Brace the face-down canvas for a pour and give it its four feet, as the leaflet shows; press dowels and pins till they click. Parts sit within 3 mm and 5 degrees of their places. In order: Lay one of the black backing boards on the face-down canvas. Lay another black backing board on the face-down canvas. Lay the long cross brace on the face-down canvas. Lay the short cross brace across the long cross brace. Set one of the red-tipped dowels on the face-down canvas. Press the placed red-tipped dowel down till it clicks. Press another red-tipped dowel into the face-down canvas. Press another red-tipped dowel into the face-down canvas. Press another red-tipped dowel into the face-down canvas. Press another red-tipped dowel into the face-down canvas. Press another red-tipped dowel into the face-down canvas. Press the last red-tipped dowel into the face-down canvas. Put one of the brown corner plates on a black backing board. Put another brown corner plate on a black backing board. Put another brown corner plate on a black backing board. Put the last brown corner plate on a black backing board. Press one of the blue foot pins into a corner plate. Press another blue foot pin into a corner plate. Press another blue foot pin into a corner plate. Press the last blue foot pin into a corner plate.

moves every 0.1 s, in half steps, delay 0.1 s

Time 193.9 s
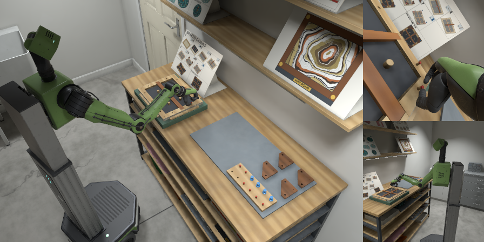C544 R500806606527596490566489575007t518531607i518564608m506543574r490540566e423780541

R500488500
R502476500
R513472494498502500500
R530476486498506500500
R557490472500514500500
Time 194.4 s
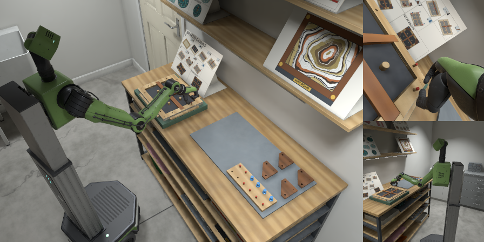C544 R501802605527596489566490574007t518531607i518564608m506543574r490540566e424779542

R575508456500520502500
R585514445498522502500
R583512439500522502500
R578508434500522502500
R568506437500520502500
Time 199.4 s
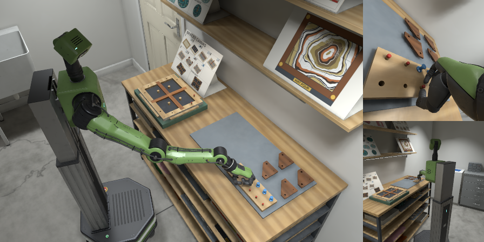C544 R556817463507596474600493500007t518531607i518564608m506543574r490540566e456763478

hold
hold
Rt499504500i500496500
Rt499505500i500495500
Ri500495500
Rt500502500i501495500
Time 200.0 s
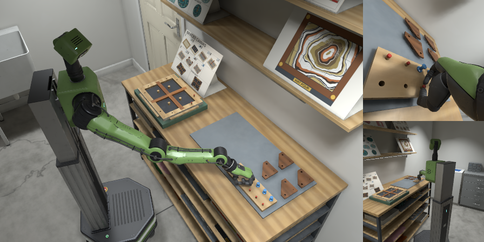C544 R556817463507596474600493500001t517535607i518559608m507543574r490540566e456763478

Rt500501500i500495500
Rt500501500i500495500
Rt500498499i500499499
Rt501502498i501497498m500500498r500500499
Rt501505496i501495496m500500497r500500497
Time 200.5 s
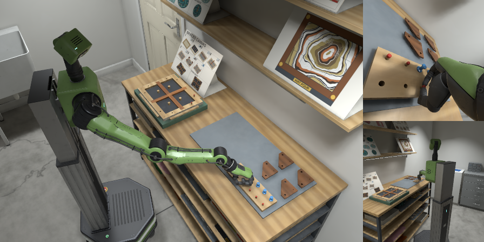C544 R556817463507596474600493500000t517534607i519556608m507543574r490540566e456763478

Rt501507496i501494496m500500497
R500498500t501507497i501493497m500500497r500500497
R500488500m500500497r500500497
R498474501m500500497
R498460501497500499500m500500497r500500497
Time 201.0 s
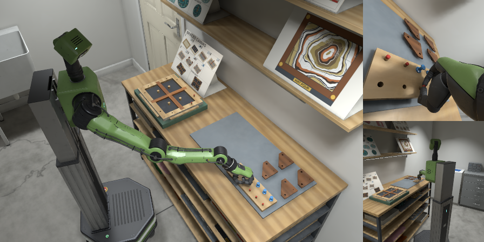C544 R556814463507596474600492499000t518536606i519554608m507544569r490540561e456763478

R501450506m500500497r500501497
R499448532498494501500
R497452564499488503500m500500497r500501498
R493462587501482502500
R490468599500480500500m500501497r500501498
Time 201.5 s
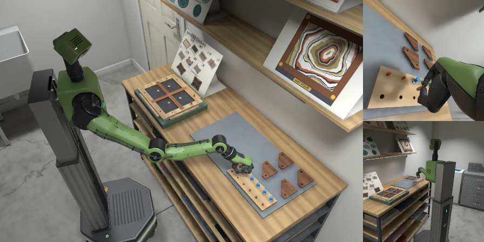C544 R556801475509596473599493508000t518536606i519554608m507544565r490541557e455766482

R484472600500480500500
R481470599503480501500
R479470596503480501500
R477472586502480499500
R484484553
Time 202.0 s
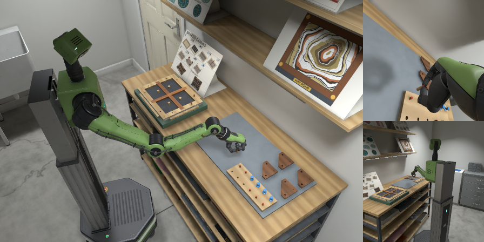C544 R551793501514596477596492527000t518536606i519554608m507545563r490542556e453770493

hold
R501500502
hold
hold
hold
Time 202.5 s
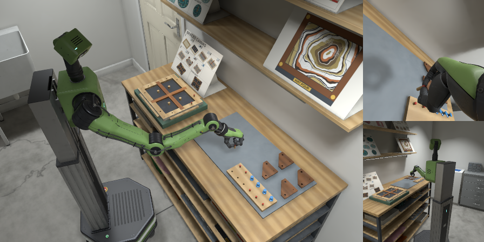C544 R550793503515596477596492528000t518536606i519554608m507545563r490542556e452770494

R499498503
hold
hold
hold
B500500502
B499500509
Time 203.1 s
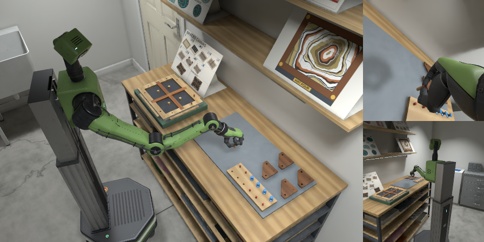C544 R550793503515596478596492528000t518536606i519554608m507545563r490542556e452770494

B498500520
R500500504500498500500 B498500531
B497500540
B496500549
B496500557
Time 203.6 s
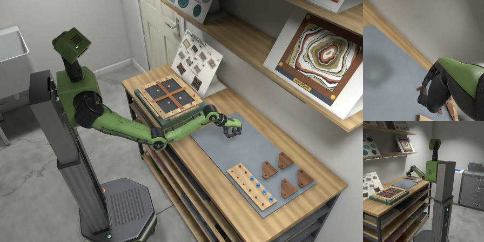C544 R551793528517596480591492541000t518536606i519554608m507545563r490542556e455770506

R498498501 B495500564
B495500569
B494500573
R500500502 B494500577
B494500580
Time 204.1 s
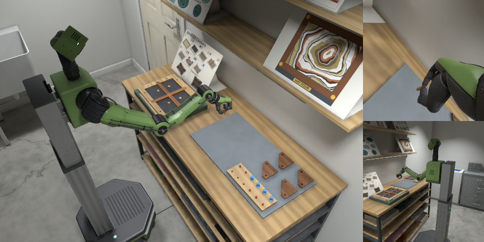C544 R544793572522596484579492561000t518536606i519554608m507545563r490542556e456770526

B494500580
B494500578
B494500576
B494500573
B494500568
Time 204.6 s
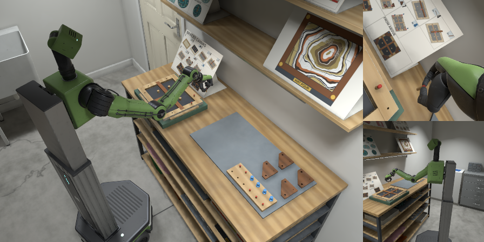C544 R518793627526596492556492583000t518536606i519554608m507545563r490542556e448770558

B495500562
B496500555
R500500500 B496500546
R501500498 B497500536
Ri501493496r500501500 B498500527
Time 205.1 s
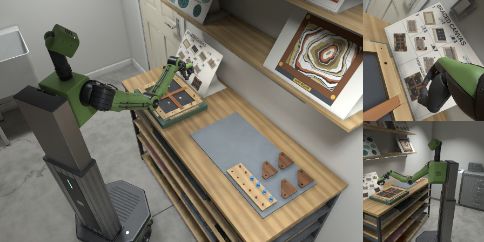C544 R494793656527596497538492592000t518536606i519554608m507545563r490542556e439770574

B498500516
R503500499 B499500506
hold
hold
hold
